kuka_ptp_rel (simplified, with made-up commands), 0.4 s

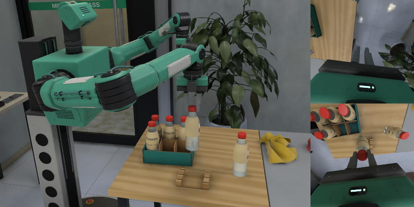R joints 105 32 -91 97 -78 96 -28, 584 -122 1056, 1 -2 -100, 100 7 1, 30. L joints 100 70 -71 114 106 -115 49, 464 384 1120, 0 0 -100, -2 100 0, 15. Torso joints 576. Base. Camera 724 -1222 1493, -23 91 -35, 97 24 -4

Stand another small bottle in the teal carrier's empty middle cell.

R: PTP_REL {A1 2.06, A2 -1.56, A3 0.81, A4 11.85, A5 3.43, A6 -2.39, A7 13.41}
R: GRIP(24.1)
L: PTP_REL {A1 0.02, A2 -0.06, A3 -0.01, A4 -0.07, A5 0.00, A6 -0.03, A7 -0.01}
